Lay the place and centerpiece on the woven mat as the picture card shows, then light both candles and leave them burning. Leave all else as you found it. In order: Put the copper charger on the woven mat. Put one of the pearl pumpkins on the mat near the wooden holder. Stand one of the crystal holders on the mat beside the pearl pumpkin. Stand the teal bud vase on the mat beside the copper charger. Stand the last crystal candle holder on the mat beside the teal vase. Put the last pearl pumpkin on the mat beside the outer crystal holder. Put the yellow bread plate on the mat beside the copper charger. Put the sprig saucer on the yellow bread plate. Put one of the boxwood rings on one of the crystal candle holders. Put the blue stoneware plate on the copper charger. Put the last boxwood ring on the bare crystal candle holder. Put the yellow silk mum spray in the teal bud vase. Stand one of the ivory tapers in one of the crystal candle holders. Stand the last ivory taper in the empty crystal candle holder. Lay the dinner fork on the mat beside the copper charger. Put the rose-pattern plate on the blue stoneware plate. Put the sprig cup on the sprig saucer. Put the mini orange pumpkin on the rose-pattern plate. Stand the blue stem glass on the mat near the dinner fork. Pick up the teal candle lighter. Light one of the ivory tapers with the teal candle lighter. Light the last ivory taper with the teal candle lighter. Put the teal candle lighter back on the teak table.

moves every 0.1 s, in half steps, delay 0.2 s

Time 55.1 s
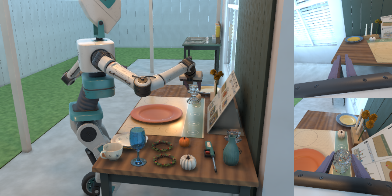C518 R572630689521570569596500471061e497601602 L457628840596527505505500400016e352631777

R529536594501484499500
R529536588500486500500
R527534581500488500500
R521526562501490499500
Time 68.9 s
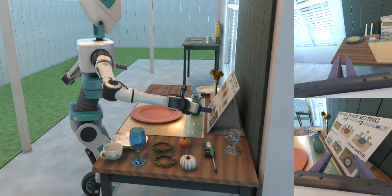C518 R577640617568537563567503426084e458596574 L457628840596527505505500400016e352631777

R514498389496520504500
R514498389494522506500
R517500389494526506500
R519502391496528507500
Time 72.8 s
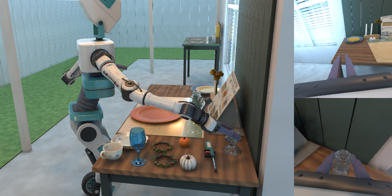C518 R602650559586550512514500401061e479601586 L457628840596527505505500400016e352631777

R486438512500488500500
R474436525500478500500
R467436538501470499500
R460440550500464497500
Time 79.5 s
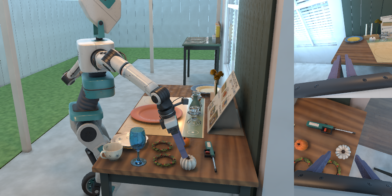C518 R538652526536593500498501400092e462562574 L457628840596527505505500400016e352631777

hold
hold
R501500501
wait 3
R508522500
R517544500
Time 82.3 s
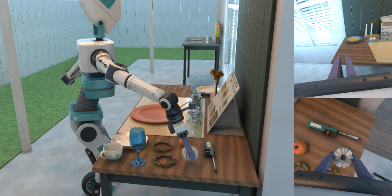C518 R548657534536593505514500401069e465577574 L457628840596527505505500400016e352631777

R529480580500464500500
R526490586501464499500
R525496590503464500500
R525504596501464501500
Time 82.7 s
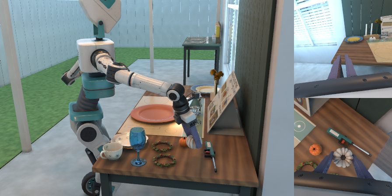C518 R554653551533593514540500408069e465577574 L457628840596527505505500400016e352631777

R525508601500466500500
R522510604501464499500
R519512604501464499500
R518514603503464500500
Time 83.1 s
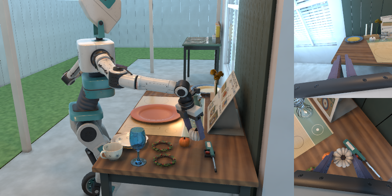C518 R559654573528593523563500422069e467585575 L457628840596527505505500400016e352631777

R517512601501464501500
R512512600500464500500
R508514599500464500500
R499516593501466499500
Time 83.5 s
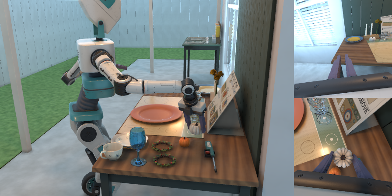C518 R562657595521593530582500443069e473594580 L457628840596527505505500400016e352631777

R496514585501470499500
R493512562501478501500 L500500500
R495508540501484501500
R496504518
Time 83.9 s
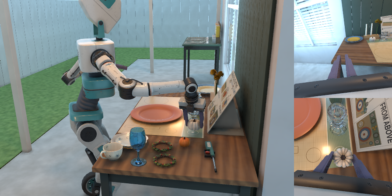C518 R562660613514593534593500462069e478599584 L457628840596527505505500400016e352631777

hold
R499498499500500500500
hold
R500502500
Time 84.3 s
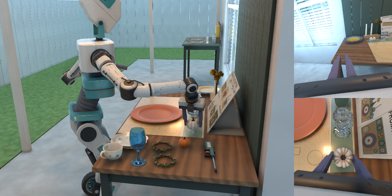C518 R561661615512593535594500466069e478600584 L457628840596527505505500400016e352631777

R500516500
R500530500
R500530500
R500520500500500500523
R500510500
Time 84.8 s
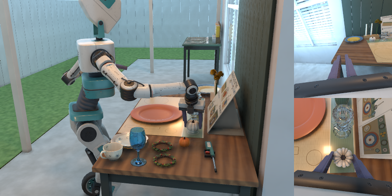C518 R561665615512593535594501466069e478601585 L457628840596527505505500400016e352631777

hold
hold
hold
hold
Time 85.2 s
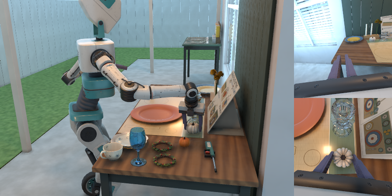C518 R561667615512593535594501466090e478602585 L457628840596527505505500400016e352631777

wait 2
R498482493
R494462486
R493448482
R493446482500502497500
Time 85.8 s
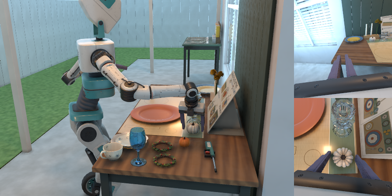C518 R561664614512593535594501466092e478600584 L458628840596527505505500400016e352631777

R491448495503512494500
R492452509505520491500
R491454521507526487500
R492452531508530486500
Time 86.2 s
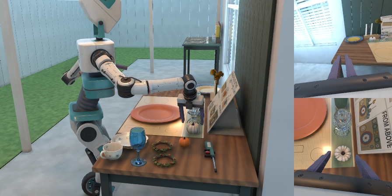C518 R559653612517592535592498460092e472592578 L457628840596527505505500400016e352631777

R490446543511528488500
R490446548514526488500 L499500501
R491454541513522493500
R492462528511516494500 L500500500
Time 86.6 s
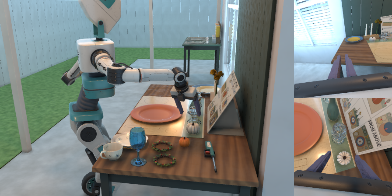C518 R557642620533588535581493441092e463568573 L457628840596527505505500400016e352631777

R494464527510512496500
R494460533510514496500 L501500499
R494448544513514493500
R495438548515514493500
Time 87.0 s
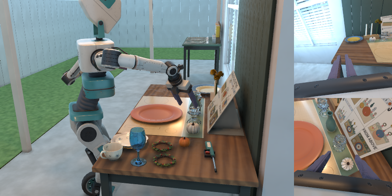C518 R555633627542583537572494431092e460557574 L457628840596527505505500400016e352631777

R497444538514508497500
R499462527511502500500
R500482514
hold
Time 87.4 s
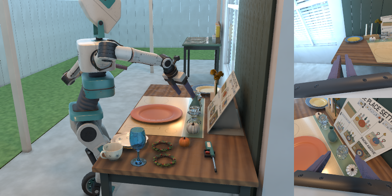C518 R554621636548578541566499425092e456552575 L457628840596527505505500400016e352631777

hold
hold
hold
B500500493
B500500479
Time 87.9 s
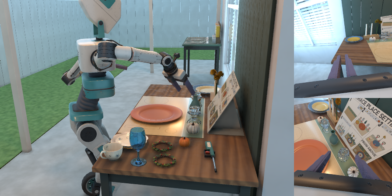C518 R554620637548577542566500425092e457552575 L457628840596527505505500400016e352631777

R500500497 L501500499 B500500464
B500500451
R499500499 B500500440
R499500499 L503500500 B500500433
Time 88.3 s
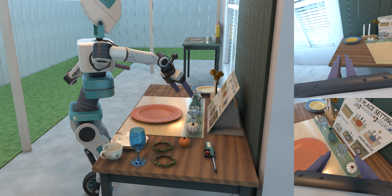C518 R549620626551577539560500420092e444552571 L468628835596527497497500400016e360631782

B500500430
R499500499 B500500430
B500500433
B500500439
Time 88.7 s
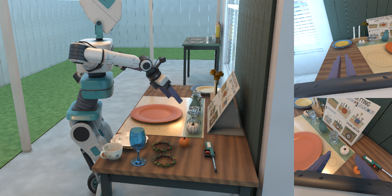C518 R530620599558577527543500409092e415552567 L495628821594527478477500403016e378631791

R501500501 B500500449
L499500501 B500500461
R501500501 B500500476
R501500501 L499500501 B500500490
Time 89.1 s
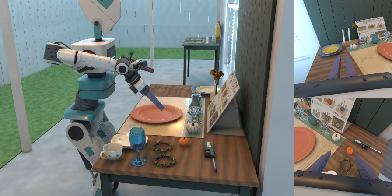C518 R512620581561577518528500404092e397552567 L513628805589527463461500408016e391631794

R503500503 L497500503
hold
hold
hold
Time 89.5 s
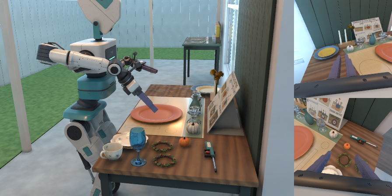C518 R507620577562577515523500403092e392552568 L517628801587527459457500410016e395631795

R500500500 L516504504490494504503
L536512506479486510500
L555520509469478515500
L570524514461472518500
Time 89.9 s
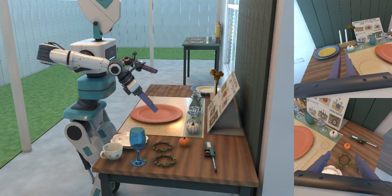C518 R507620577562577515523500403092e392552568 L519628802588527461461494408016e396631796

L580528515455470521500
L584532514454470522500
L588536512454468522500
L591538512454468522500e573512522
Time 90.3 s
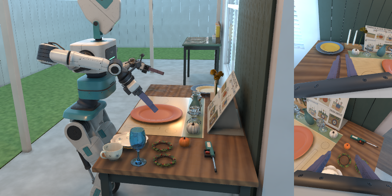C518 R507620577562577515523500403092e392552568 L535634805591529470482462409019e405632804

L592538513455468521500e584520511
L594540512455468521500
L592540511454468522500
L588540509455468524500
